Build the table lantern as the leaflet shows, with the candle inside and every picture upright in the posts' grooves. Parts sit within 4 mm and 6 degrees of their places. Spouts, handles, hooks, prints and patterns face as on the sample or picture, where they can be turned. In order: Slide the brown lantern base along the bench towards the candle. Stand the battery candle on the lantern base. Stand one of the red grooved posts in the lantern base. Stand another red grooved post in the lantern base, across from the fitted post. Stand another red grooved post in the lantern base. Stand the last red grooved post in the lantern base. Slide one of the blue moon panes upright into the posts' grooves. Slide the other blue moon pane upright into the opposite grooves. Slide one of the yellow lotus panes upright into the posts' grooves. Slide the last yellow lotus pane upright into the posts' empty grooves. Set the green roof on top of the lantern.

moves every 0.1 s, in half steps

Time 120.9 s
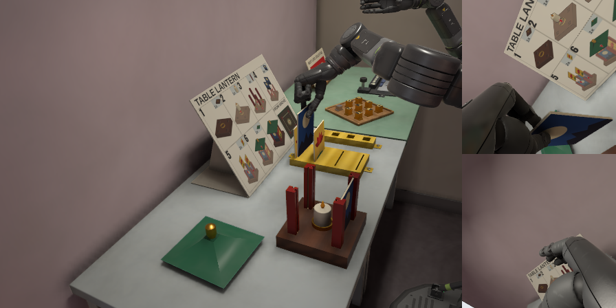C529 R619558590438497422422497562096t515488623i521606624m504606625r487607622l472604602e715624606 L540608489475590465588506452000t515463625i517450625m506455563r490457556l478458551e582562415

L474470398
L479472395501498504500t503486495i501505497
L482480398
L486490407
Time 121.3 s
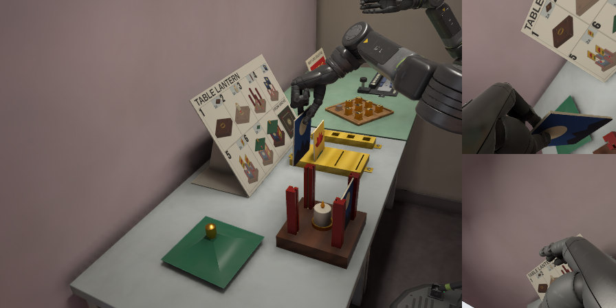C529 R619558590438497422422497562096t515488623i521606624m504606625r487607622l472604602e715624606 L535603468473590465588508453000t515463625i517450625m506455563r490457556l478458551e588567396

L490502429501500502500
L495514457
L497518479499498502500
hold
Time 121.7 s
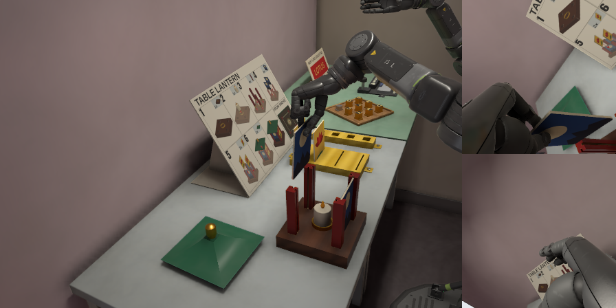C529 R619558589438497422422497562096t515488623i521606624m504606625r487607622l472604602e715624606 L533605457472590466588509453000t515463624i517450625m506455563r490457556l478458551e592572387

hold
hold
hold
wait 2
L502498501
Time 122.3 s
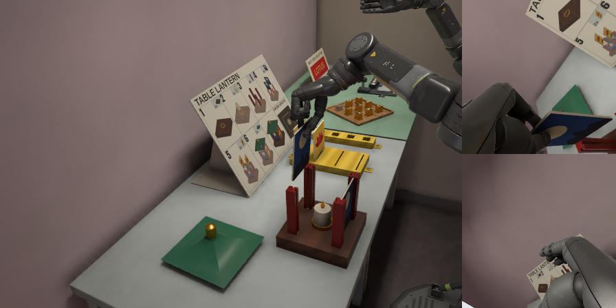C529 R619558589438497422422497562096t515488623i521606624m504606625r487607622l472604602e715624606 L533605457472589465588509454000t515463624i517450625m506455563r490457556l478458551e592572387

hold
hold
hold
L497506503499500496500e498490506
L495512505498500491500
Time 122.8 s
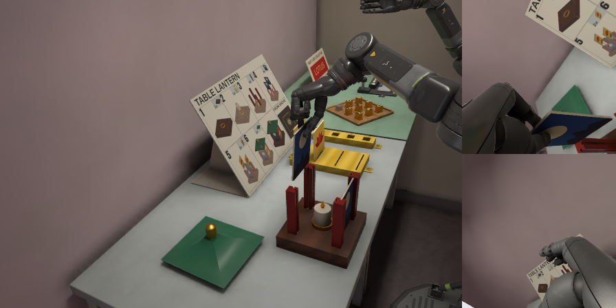C529 R619558589438497422422497562096t515488623i521606624m504606625r487607622l472604602e715624606 L533606457473590465588508454000t515463624i517450625m506455563r490457556l478458551e591571388

L495514505498500493500
L498516501497500495500
L500510500
hold
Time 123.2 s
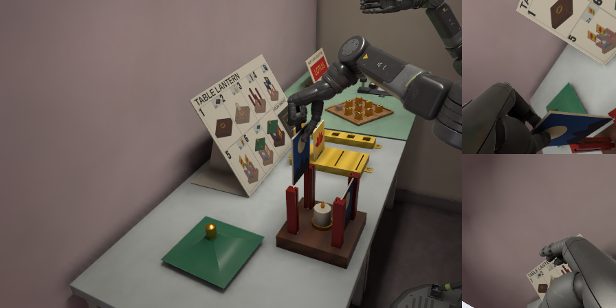C529 R619558590438497422422497562096t515488623i521606624m504606625r487607622l472604602e715624606 L532609458477590463589504454000t515463624i517450625m506455563r490457556l478458551e590571389

hold
hold
L502500499
L502504499
L501508498500498500500t504485495i501505497
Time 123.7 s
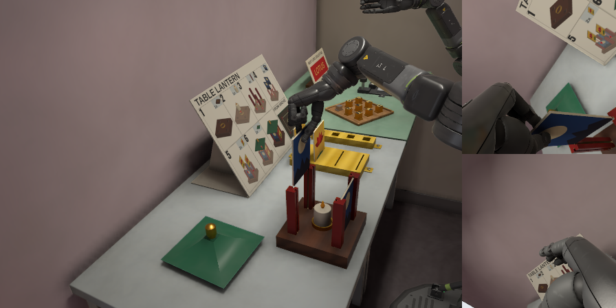C529 R619558590438497422422497562096t515488623i521606624m504606625r487607622l472604602e715624606 L533610458477590463589504454000t515463624i517450625m506455563r490457556l478458551e590571389

L501510498
L502510499
L502510499
L501506498
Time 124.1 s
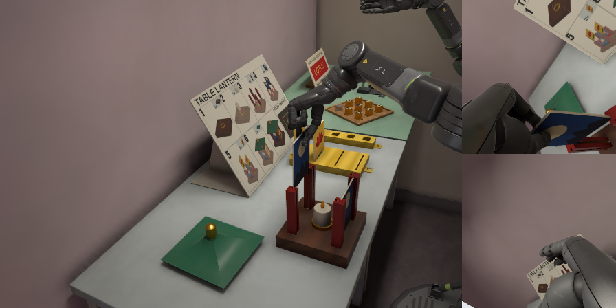C529 R619558590438497422422497562096t515488623i521606624m504606625r487607622l472604602e715624606 L533612458477590463589504454000t516463625i517450625m506455563r490457556l478458551e590572389

L501502498
hold
hold
L502508499
L502520499
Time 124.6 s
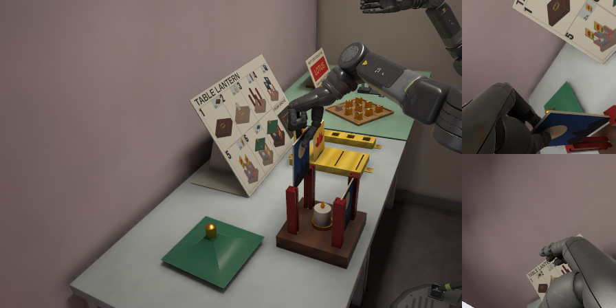C529 R619558590438497422422497562096t515488623i521606624m504606625r487607622l472604602e715624606 L533613458477590463589504454000t516463625i517450625m506455563r490457556l478458551e590572389

L501534498
L501544498
L502552499
L502558499
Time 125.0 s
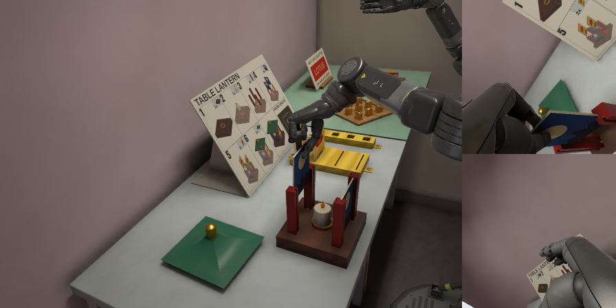C529 R619558589438497422422497562096t515488623i521606624m504606625r487607622l472604602e715624606 L533622458477590463589504454000t516463625i517450625m506455563r490457556l478458551e589576389

L501560498e495516505
L501562498e494514507
L502560499501500498500e494514507
L502556499
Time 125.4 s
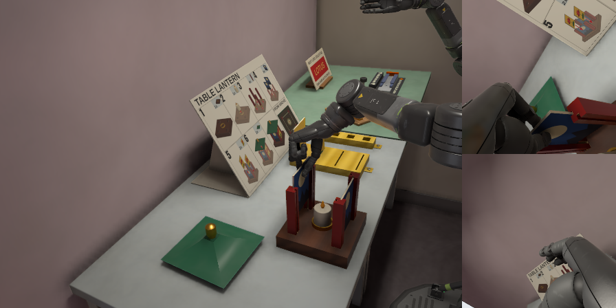C529 R619558589438497422422497562096t515488623i521606624m504606625r487607622l472604602e715624606 L533635458478590463589503455000t516463625i517449625m506455563r490457556l478458551e588579389

L502548499
L502536499
L501518498
hold
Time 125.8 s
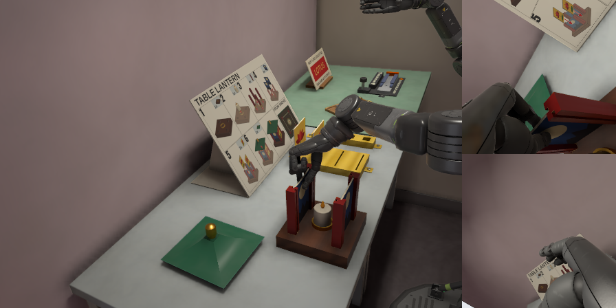C529 R619558590438497422422497562096t515488623i521606624m504606625r487607622l472604602e715624606 L533643458478590463589503455000t516463625i517449625m506455563r490457556l478458551e587582390

hold
Lt502489497i500503499
Lt501496499i500501500
Lt500501500i500499500
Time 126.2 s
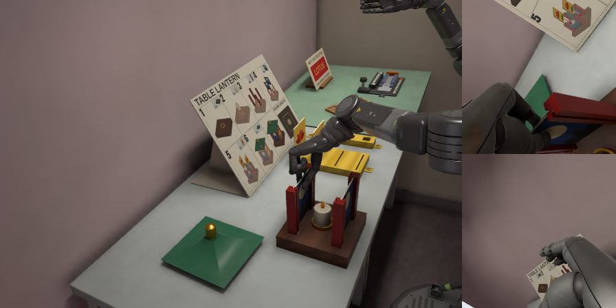C529 R619558590438497422422497562096t515488623i521606624m504606625r487607622l472604602e715624606 L533643458478590463589503455000t516463625i517449626m506455563r490457556l478458551e587582390

Li500499500
Lt501502500i500499501
Lt500502500i499497501
Lt501505499i499492501m500501502r500501501l500501501
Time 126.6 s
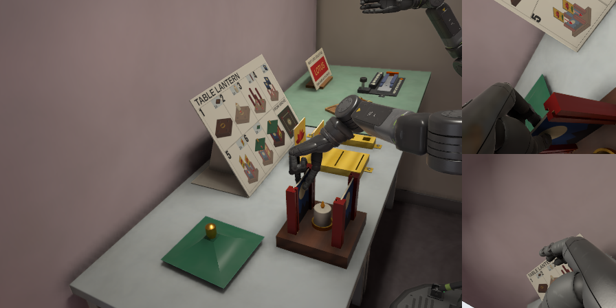C529 R619558590438497422422497562096t515488623i521606624m504606625r487607622l472604602e715624606 L533643458478590463589503455000t516466625i517447626m506455563r490457556l478458551e587582390

Lt500510500i498486500m500501506r500503503l500501504
Lt500508500r500502506l500501503
Lt499503500m500501504l501501505
Lt499499500i500497499m500502504r500500503l501501504
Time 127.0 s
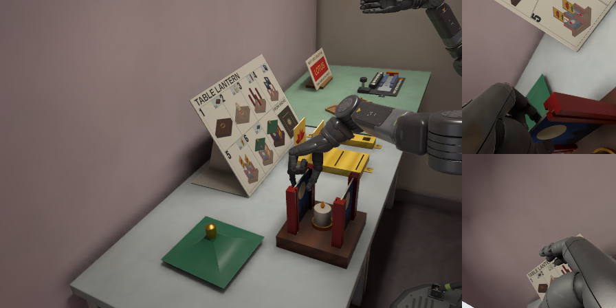C529 R619558589438497422422497562096t515488623i521606624m504606625r487607622l472604602e715624606 L533644458478590463589503455013t516474625i515435626m507456568r490460561l478460555e587582390

Lt499497500m500501504r500500502l501501504
L502496501m500501503r500500502
L502492501m500500502r500500502
L502484499m500499502r500500502l500500501
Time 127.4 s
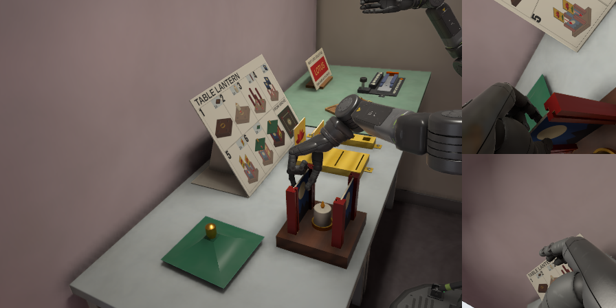C529 R619558589438497422422497562096t515488623i521606624m504606625r487607622l472604602e715624606 L533643458478590463589503455010t515471625i515435625m507458572r490460564l479461559e587582390

L501470498r500500502
L502456501
L504448507
L505446518498500499500
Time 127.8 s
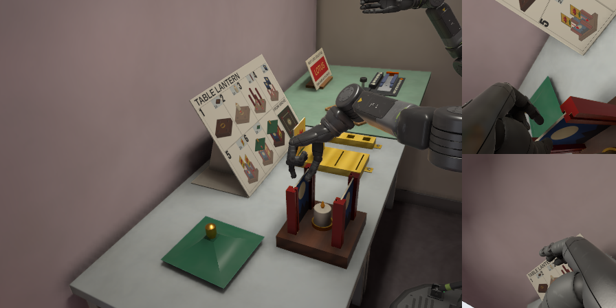C529 R619558589438497422422497562096t515488623i521606624m504606625r487607622l472604602e715624606 L533635458478590463589503455010t515471625i515435625m507457574r490460566l479461559e588580390

L512454547e483468541
L521466576498502499500e472466565
L526478596e468470580
L528488605498502499500e468474595
